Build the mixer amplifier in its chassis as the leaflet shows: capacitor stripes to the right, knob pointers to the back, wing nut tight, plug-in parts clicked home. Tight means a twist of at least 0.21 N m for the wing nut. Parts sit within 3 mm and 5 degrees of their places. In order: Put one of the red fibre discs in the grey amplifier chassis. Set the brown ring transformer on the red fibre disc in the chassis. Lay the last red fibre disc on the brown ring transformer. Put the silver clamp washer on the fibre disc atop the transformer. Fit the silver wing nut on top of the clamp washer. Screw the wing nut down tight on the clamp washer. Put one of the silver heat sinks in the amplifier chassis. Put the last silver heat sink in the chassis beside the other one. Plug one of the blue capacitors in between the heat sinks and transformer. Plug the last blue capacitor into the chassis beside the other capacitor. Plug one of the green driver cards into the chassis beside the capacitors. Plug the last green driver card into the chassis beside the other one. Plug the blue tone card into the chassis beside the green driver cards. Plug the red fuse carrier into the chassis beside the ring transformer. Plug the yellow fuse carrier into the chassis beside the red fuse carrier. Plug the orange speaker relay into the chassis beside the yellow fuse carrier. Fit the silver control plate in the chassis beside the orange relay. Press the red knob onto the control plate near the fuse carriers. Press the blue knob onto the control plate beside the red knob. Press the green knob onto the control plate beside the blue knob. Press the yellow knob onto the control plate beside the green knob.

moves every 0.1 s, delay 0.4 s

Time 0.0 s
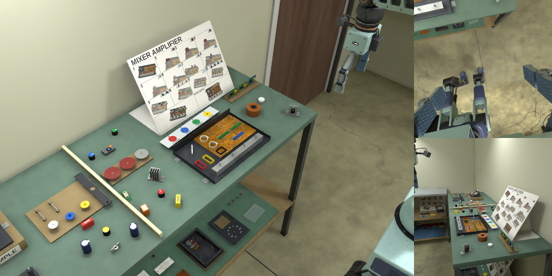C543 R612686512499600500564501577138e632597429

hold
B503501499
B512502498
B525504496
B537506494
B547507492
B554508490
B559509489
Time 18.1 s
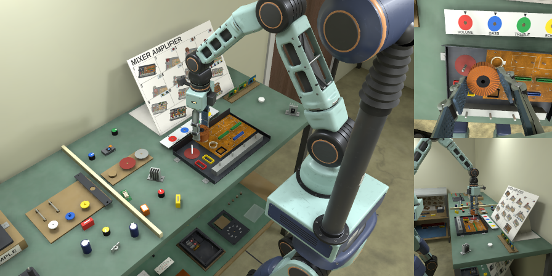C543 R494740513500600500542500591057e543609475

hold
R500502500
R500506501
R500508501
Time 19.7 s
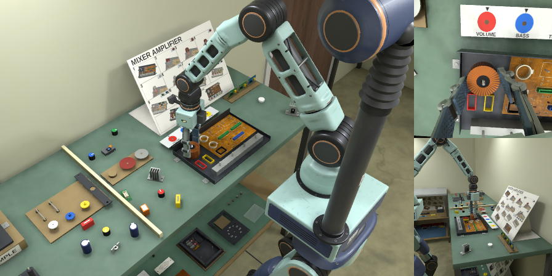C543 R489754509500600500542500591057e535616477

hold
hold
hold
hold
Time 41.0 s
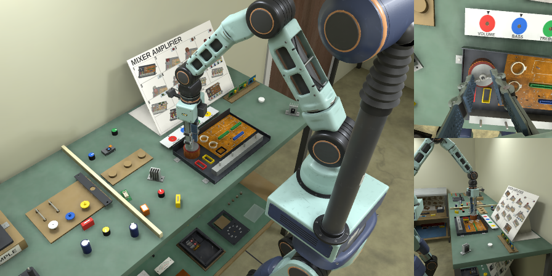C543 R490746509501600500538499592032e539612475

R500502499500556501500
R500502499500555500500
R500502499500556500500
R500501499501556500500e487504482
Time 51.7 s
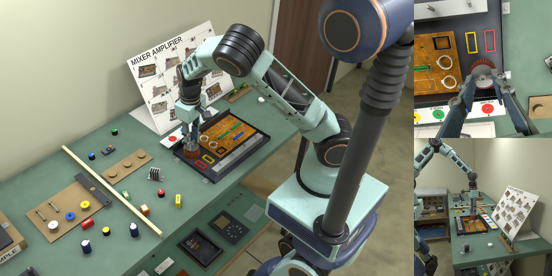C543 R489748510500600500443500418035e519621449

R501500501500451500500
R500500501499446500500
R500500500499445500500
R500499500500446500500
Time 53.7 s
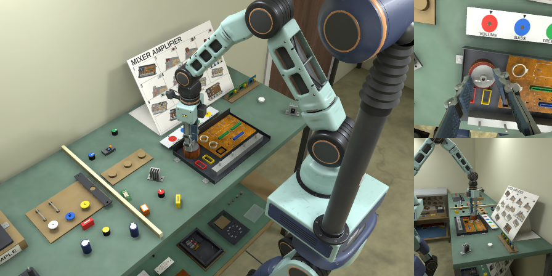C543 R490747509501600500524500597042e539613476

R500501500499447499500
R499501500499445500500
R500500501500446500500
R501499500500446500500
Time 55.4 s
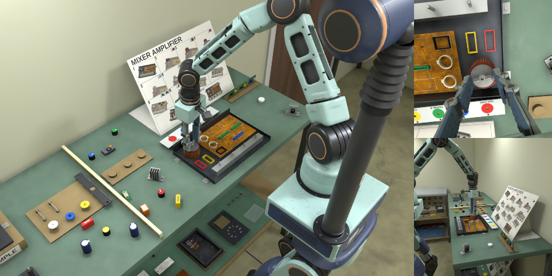C543 R490747509500600500444500417042e554619499

hold
hold
R500500500500513500500
R500500499500535500500
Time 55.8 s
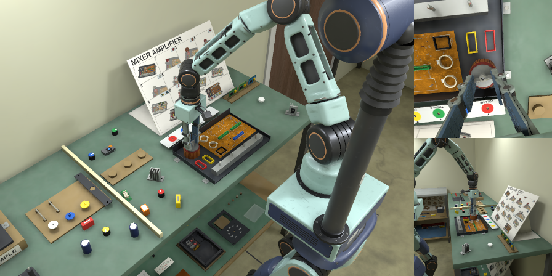C543 R490747509500600500444500417032e554618499

R500500499500550500500
R500500499500554500500
R500500499500554500500
R500500499500554500500
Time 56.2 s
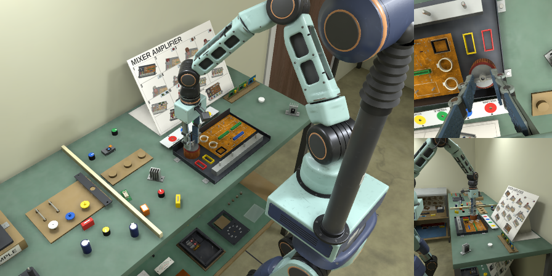C543 R490747509500600500432500427032e554618498

R499500499500554501500
R499500499501554500500
R499500499501555500500
R499500499501554501500
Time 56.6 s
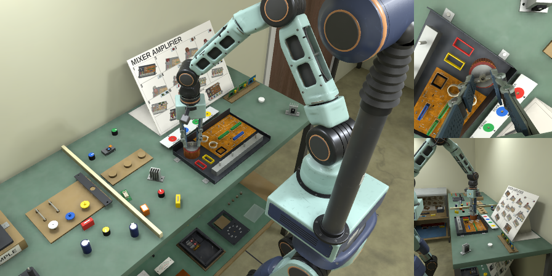C543 R490747509501600500400501501032e549616492

R499500499501555501500
R499500499501555501500
R499500499501554501500
R499500499501554500500
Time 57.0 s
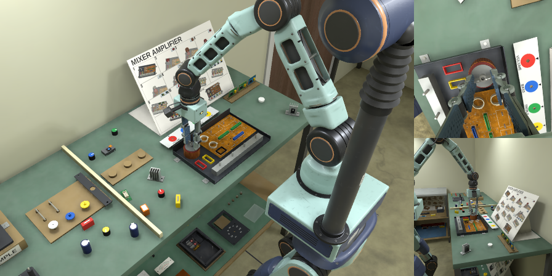C543 R490747510501600500434501575032e545614485

R499500499501554500500
R499500499501554500500
R499500499501555500500
R499500499501554500500
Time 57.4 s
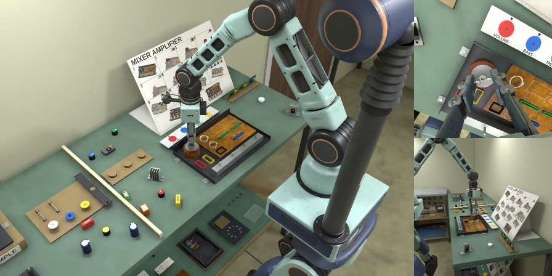C543 R490748509501600499512501599032e541613479

R499500499501555500500e487502480
R499500499501554500500
R499500499501554499500
R500500499501554499500
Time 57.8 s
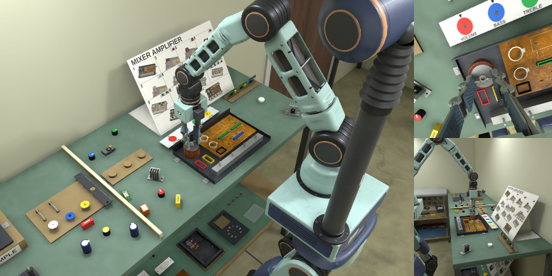C543 R490748509500600499581500558032e536613473

R500500499501555500500
R500500499500555500500
R500500499500554500500
R500500499501554500500
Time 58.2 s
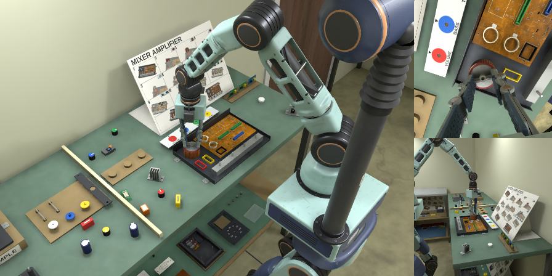C543 R490748509500600500598500479032e531614466

R500500499501555500500
R500500498501555500500
R500500498501555500500
R501500498501554500500
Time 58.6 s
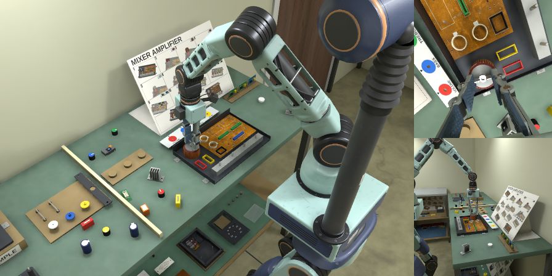C543 R490748510500600500540500408032e525617457

R500499498501542500500
R500499498500519499500
R500499498500504499500
hold
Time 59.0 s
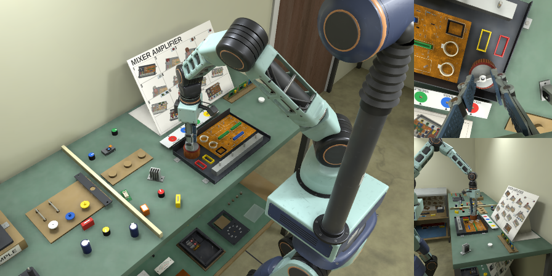C543 R489748510500600500458500409032e520620451

hold
R500499498500500499510
hold
hold
hold
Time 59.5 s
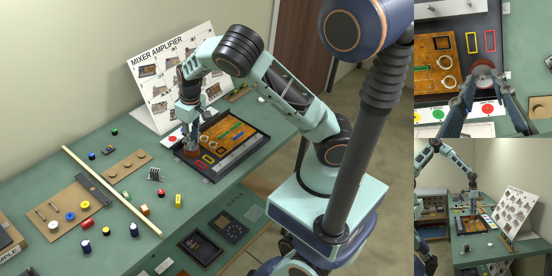C543 R489748510500600500443500418032e519622449

R501501500500487500500
R501501500500465500500
R501500501500450500500
R500499501499446500500
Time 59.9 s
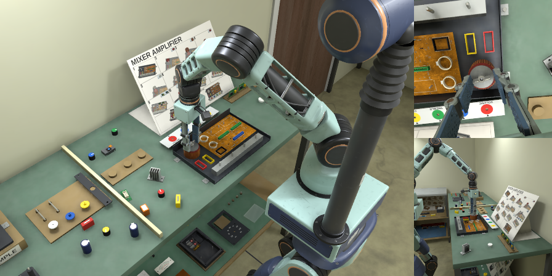C543 R489747509501600500443500418042e519622449

R500500500499445500500
R499500500499445500500
R500500500500445500500
R500499500500445500500
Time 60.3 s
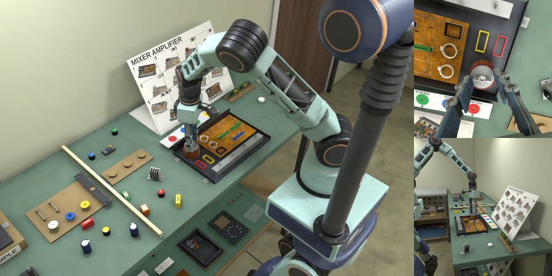C543 R490748509501600500495500400042e523618454

R500500500499445500500
R500500500499446500500
R500500500499447500500
R500500500499445500500
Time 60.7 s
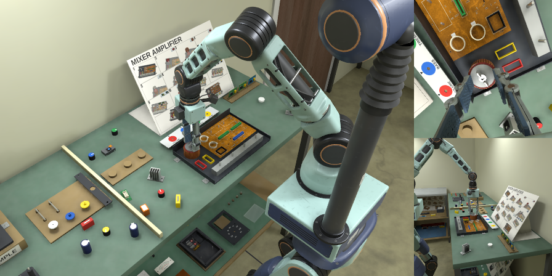C543 R489748509501600500563500423042e527616460

R500500501500445500500
R500500500500445500500
R500500499499445500500
R500500500499446499500
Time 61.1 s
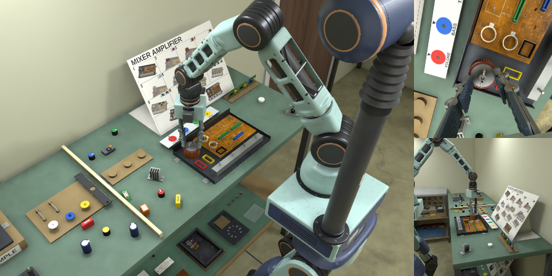C543 R490748509501600500600499506042e533613468

R500500501500445499500
R500500500500445500500
R500500500499445500500
R500500500499445500500
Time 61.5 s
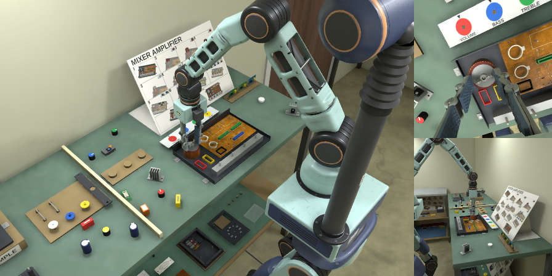C543 R490748509500600500570500571042e536613473

R500500500500445500500
R501500500500447500500
R500500500499446499500e508503512
R500500500499445499500
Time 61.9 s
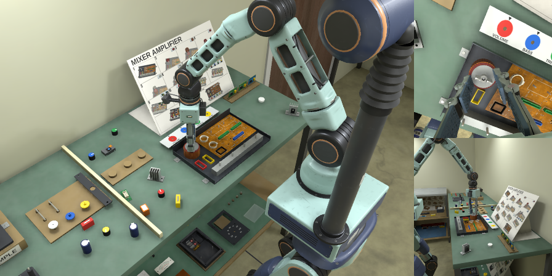C543 R489747509501600500483500599042e542613481

R499500500500446500500
R500500500500445500500
R500500500499445500500
R500500501499446500500
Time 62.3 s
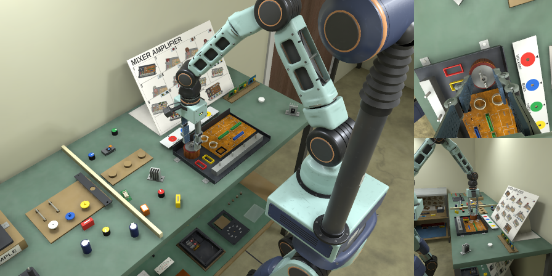C543 R490747509501600500416501554042e546614487

R500500501500445500500
R500501500500446500500
R500500500500458500500
R500500500500480500500
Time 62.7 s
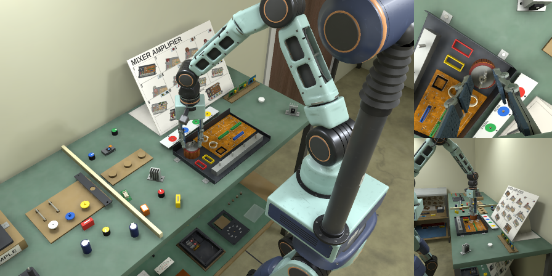C543 R489747509501600500401501484042e549616492

hold
hold
hold
R500500500500500500460
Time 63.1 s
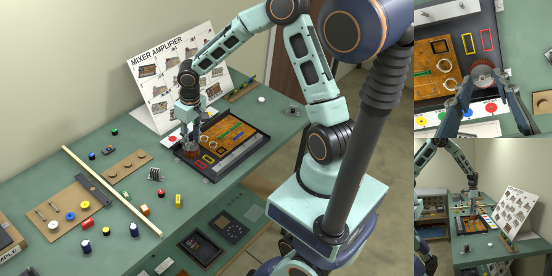C543 R490747509500600500442501418042e554619499

R500500500500500500460
R500500500500500500460
R500500500500500500465
hold
hold
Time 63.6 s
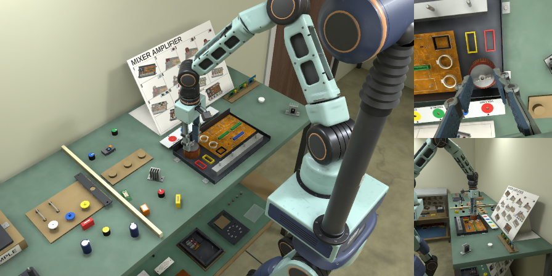C543 R489747509500600500444501417042e554619499

R500500499499513500500
R500500499500535500500
R500500499500550500500
R500500499500554501500
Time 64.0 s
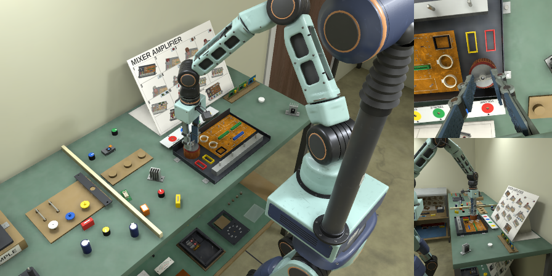C543 R490747509501600501444501417032e554619499

R500500499500554501500
R500500499500555500500
R500500498500555500500
R499500498500554501500
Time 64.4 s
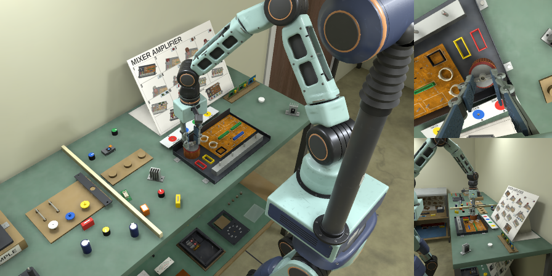C543 R490747510501600500413501451032e551617495

R499500498501555501500
R499500498501555500500
R499500498500554501500
R499500499500555501500
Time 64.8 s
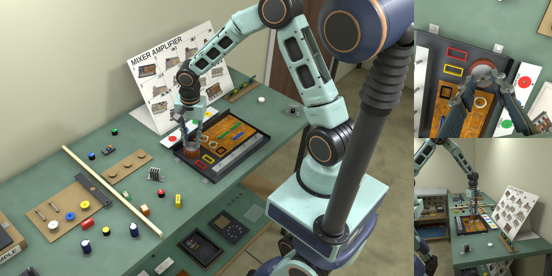C543 R490748510501600500405501532032e547615488

R499500499501555500500
R499500499501555500500
R499500499501555500500
R499500499501554500500
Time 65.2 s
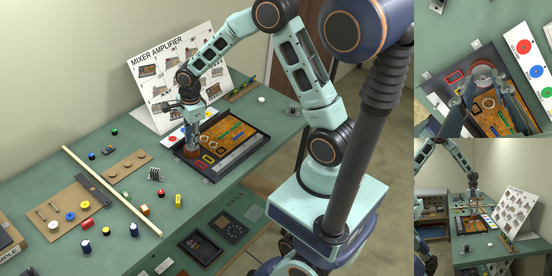C543 R490748510501600500459501591032e543613482

R499499499501554500500
R499499499501555500500
R499499499501555500500
R499499499501554500500e487502480
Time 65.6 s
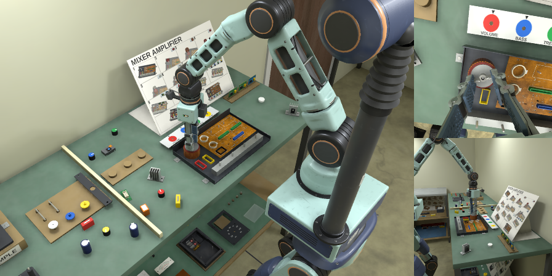C543 R490748509501600499541500591032e538613476

R499499500501555500500
R500499499501555499500
R500499499501555499500
R500499499501555500500
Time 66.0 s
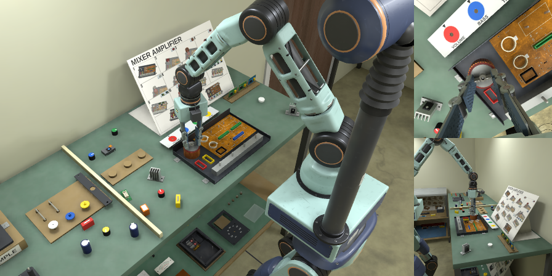C543 R490748509500600499595500530032e534613470

R500499499501554500500
R501499499500555500500
R501499499500554500500
R501499499501554500500
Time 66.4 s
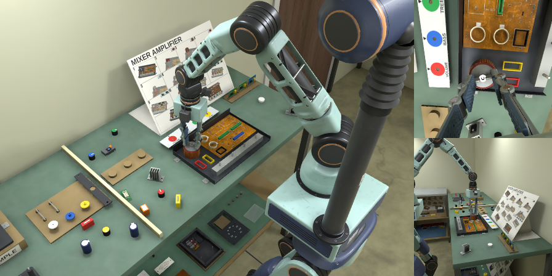C543 R490748509500600500586500449032e529615462

R501499498501554499500
R501499498501554499500
R501499498501542500500
R501499498501520500500
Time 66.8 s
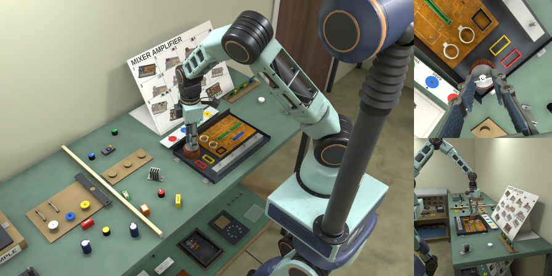C543 R489748510500600500520500402032e524618456

R501499498500505499500
hold
hold
R501499498500499499510
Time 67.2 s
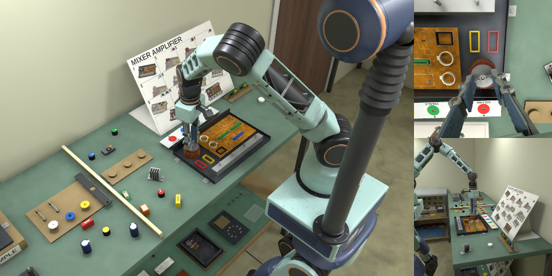C543 R489748510500600500447500415032e520621450

hold
hold
hold
R500501500500488500500
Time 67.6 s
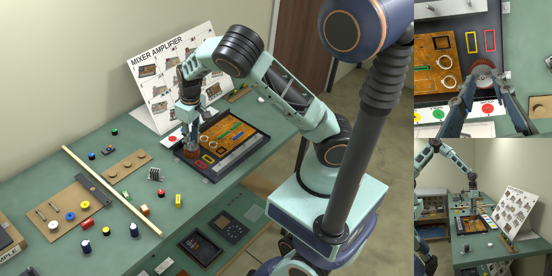C543 R489748510500600500443500418032e519622449

R500501500500468500500
R501500500499454500500
R500499500499450500500
R500499501500448500500
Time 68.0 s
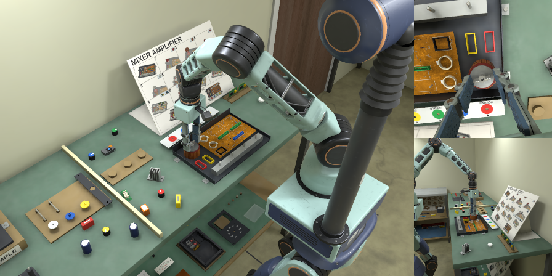C543 R489747509501600500443501418042e519622448

R500500500500449500500
R500500500499450500500
R500500500499449500500
R500500500500449500500
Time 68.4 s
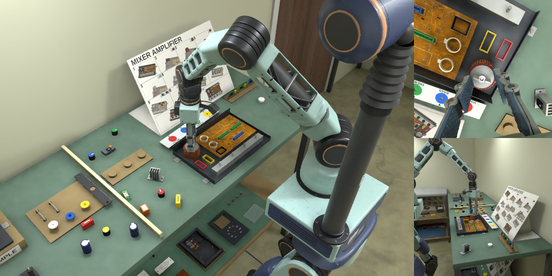C543 R490748509501600500502500400042e523618454

R500500500500449500500
R500500500500449499500
R500500501499449500500
R500499500499449500500
